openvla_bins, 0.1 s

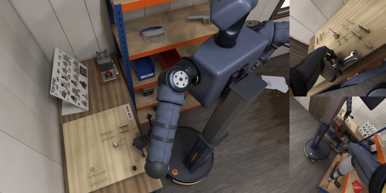R 717 -192 1168, 3 55 83, -88 41 -24, 96, tips 15 -12 123, 21 106 124, 4 106 125, -13 107 122, -28 104 102. L -28 301 1147, 1 56 83, 95 -26 16, 1, tips 18 -34 107, 20 -55 107, 6 -45 63, -10 -43 56, -22 -41 51. Base. Camera 1135, -4 -55 -83

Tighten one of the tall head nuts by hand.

128 128 128 128 128 128 255 128 128 128 128 128 128 128 128 128 128 128 128 128 128 128 128 128 128 128 128 128 0 127 131 130 128 126 129 128 128 128 128 128 128 128 128 128 128 128 128
